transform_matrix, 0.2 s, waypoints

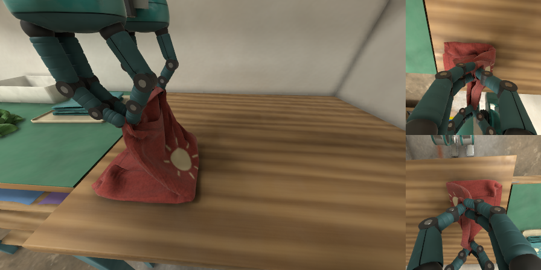R 344 139 174, 0 0 -100, -4 100 0, 0, tips 0 -22 144, 12 -9 142, -12 -9 142. L 462 133 177, 0 0 -100, 5 -100 0, 0, tips 0 11 146, 12 -4 147, -12 -4 147. Base. Head 6 36. Camera 195 9 255, 81 8 -58, 10 -100 0
right matrix: -0.999 -0.043 -0.002 0.344 -0.043 0.999 0.001 0.139 0.002 0.001 -1.000 0.174; gripper: 0.000; thumb: 0.000 -0.022 0.144; index: 0.012 -0.009 0.142; middle: -0.012 -0.009 0.142
left matrix: 0.999 0.046 -0.005 0.462 0.046 -0.999 0.001 0.133 -0.005 -0.001 -1.000 0.177; gripper: 0.000; thumb: 0.000 0.011 0.146; index: 0.012 -0.004 0.147; middle: -0.012 -0.004 0.147
base: 0.000 0.000 0.000
head: 0.099 0.621

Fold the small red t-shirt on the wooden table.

right matrix: -0.999 -0.042 0.000 0.344 -0.042 0.999 0.004 0.141 0.000 0.004 -1.000 0.173; thumb: 0.000 -0.020 0.143
left matrix: 0.999 0.046 -0.006 0.462 0.046 -0.999 0.003 0.135 -0.006 -0.003 -1.000 0.176; gripper: 0.001; thumb: 0.000 -0.018 0.129; index: 0.012 0.019 0.134; middle: -0.012 0.018 0.134
